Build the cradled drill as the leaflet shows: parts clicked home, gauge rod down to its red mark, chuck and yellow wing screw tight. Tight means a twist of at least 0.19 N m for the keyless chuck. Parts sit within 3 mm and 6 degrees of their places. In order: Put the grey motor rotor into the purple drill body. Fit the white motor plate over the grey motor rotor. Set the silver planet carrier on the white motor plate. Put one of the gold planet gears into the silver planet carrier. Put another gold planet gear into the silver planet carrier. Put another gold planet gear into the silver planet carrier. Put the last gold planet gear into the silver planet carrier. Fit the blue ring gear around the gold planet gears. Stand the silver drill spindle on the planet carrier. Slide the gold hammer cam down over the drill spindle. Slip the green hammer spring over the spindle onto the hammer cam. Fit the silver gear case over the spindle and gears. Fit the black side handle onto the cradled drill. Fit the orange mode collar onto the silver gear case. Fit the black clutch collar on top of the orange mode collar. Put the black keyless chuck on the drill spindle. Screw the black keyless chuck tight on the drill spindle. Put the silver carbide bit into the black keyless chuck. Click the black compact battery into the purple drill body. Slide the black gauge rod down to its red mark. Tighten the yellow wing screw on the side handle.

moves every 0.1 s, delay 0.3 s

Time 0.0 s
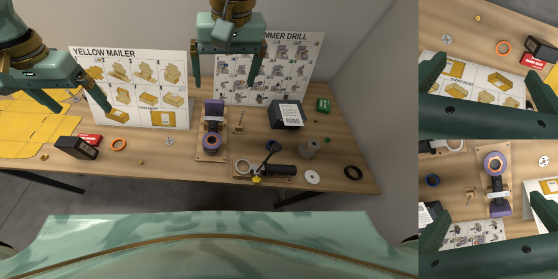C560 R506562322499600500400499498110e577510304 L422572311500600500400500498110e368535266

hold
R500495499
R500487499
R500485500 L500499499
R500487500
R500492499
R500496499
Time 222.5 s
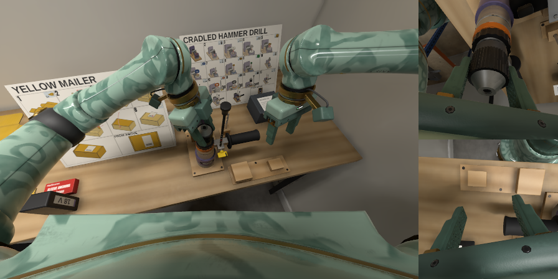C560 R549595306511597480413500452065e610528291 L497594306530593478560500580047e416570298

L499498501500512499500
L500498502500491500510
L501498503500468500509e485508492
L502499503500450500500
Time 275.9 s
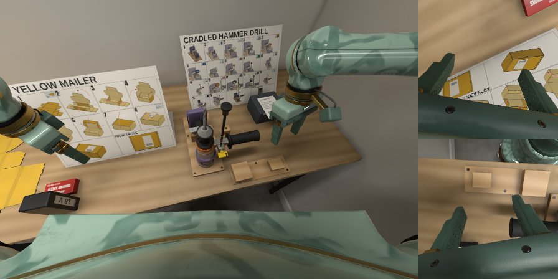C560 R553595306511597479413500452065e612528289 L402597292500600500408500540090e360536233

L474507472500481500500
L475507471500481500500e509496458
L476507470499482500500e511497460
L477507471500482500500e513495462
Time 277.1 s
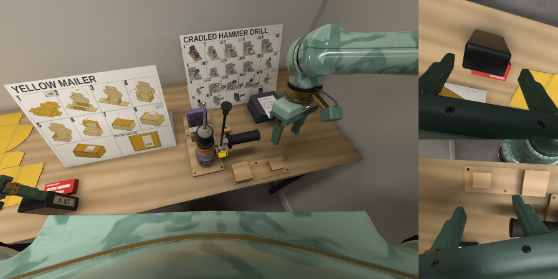C560 R553595306511597479413500452065e613528289 L378605264500600500403500475090e369531195

L501516504500502500500
L501519503
L501518501
L500515500
L500511500e498505502
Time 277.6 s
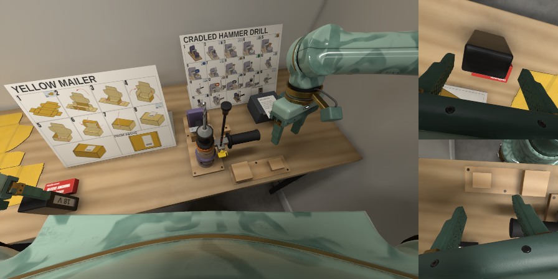C560 R553595306511597479413500451065e613528289 L379610265500600500403500477090e367532198

L500506500
hold
hold
hold
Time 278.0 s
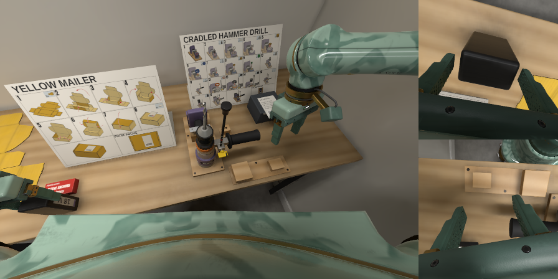C560 R553595306511597480413500451065e612528289 L379616265500600500403500477090e367534199

hold
L500499499500500500460
L500499499500500500460
L500500500500500500460
L500500500500500500490
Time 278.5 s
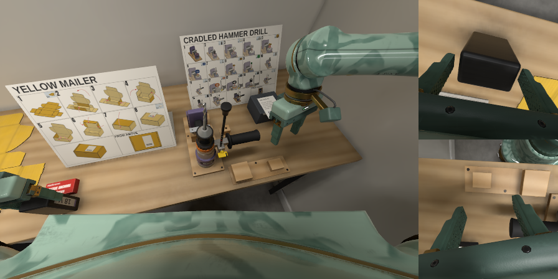C560 R553596306511597479413500451065e612528289 L379617265500600500403500477087e367534199

L500498500500500500490
L501489500500500500490
L502477503
L509472515
L516470527e490500523
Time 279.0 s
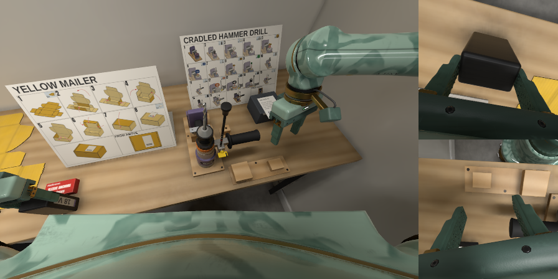C560 R553596306511597479413500451065e613528289 L379616265500600499403500477071e367534199

L521472537e487504537
L524474540e487505544
L530476538
L534475535
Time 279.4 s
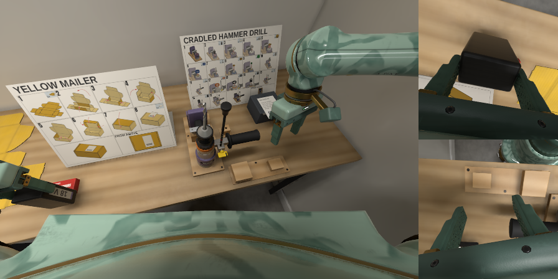C560 R553596306511597480413500451065e612529289 L383604273500600500403500477071e363533208

L538477530
L541477528
L543478526
L544478524
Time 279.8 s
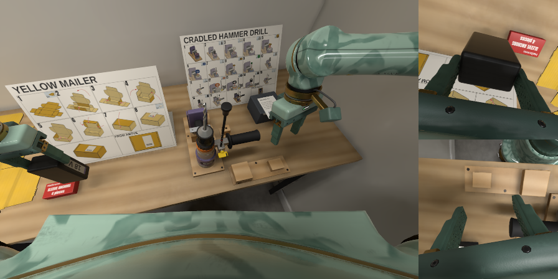C560 R553595306511597480413500451065e612528289 L397594289500600500403500477071e360536230

L544478522
L545479522
L546481522e524490554
L547482522500499500500
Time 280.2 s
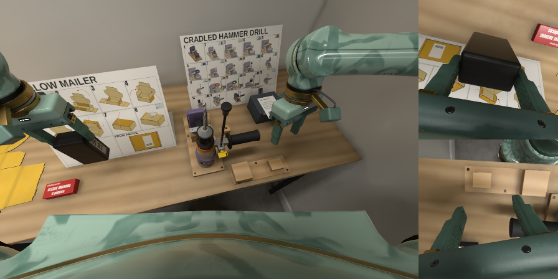C560 R553596306511597479413500451065e612528289 L415585301500600500403500477071e364537255

L547485521500498500500
L548487520500497500500
L549490520500495500500
L549493521501494500500
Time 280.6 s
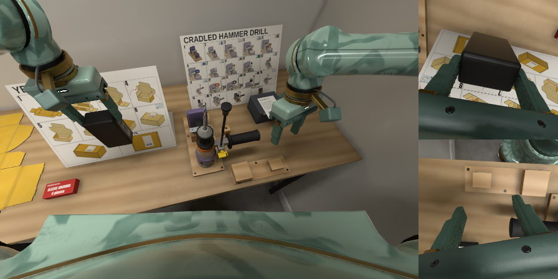C560 R553595306511597479413500451065e612528289 L436577311500600499403500476071e376532278

L548496524501495499500e542495533
L546498528501495499500e544499530
L541502534501498499500e544503526
L536505539501503500500e543508522
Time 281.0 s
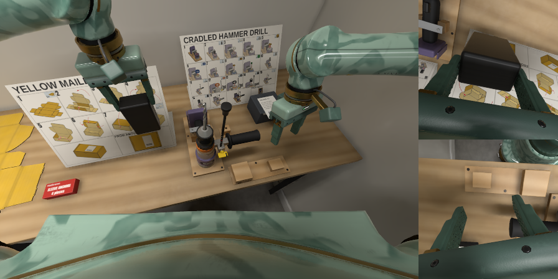C560 R553595306511597479413500451065e612528289 L457574320499600500405499469071e394528294

L530507543500505499500
L526509546501505499500
L522510547501505500500
L519513543501505500500
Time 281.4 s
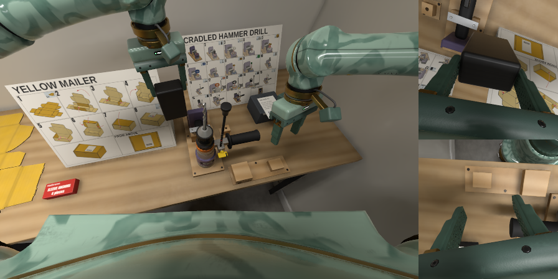C560 R553595306511597480413500451065e612528289 L474575335499600499405499469071e413531304

L512520529
L505528515
L499526506501501500500
L497518502
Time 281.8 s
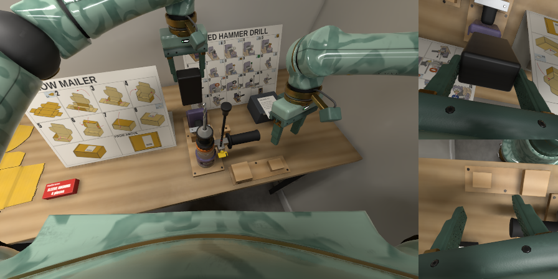C560 R552595306511597479413500451065e612528289 L484580354500600499403500476071e430536308

L498509500
hold
hold
hold
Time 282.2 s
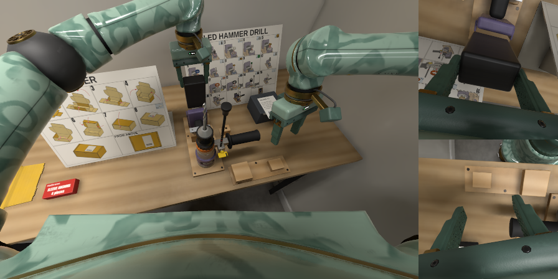C560 R553595306511597479413500451065e612528289 L485590356500600500403500477071e431541308

hold
L499499499
L498500498
L498501497499500499500
L497502496
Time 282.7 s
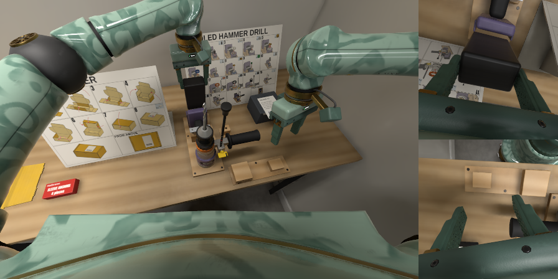C560 R553595306511597479413500452065e612528289 L485591356500600500403500477071e431541308

L498502496
L499502497
L500503499
L500504499
